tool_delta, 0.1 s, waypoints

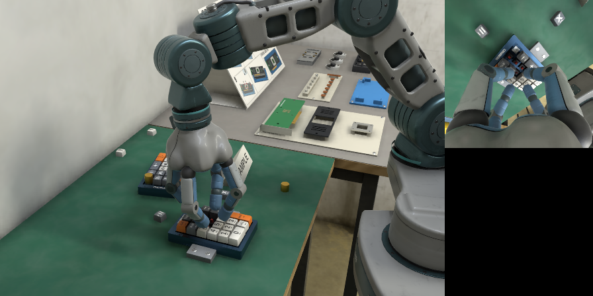R -17 471 682, 15 99 -6, 92 -16 -36, 33, tips 0 -26 157, 26 0 157, 0 26 157, -26 0 157. Base. Camera 530, 1 46 89, 100 -1 0

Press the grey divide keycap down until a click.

R501498507500500500501t500500500i500500500m500501500r500500499 B500500500
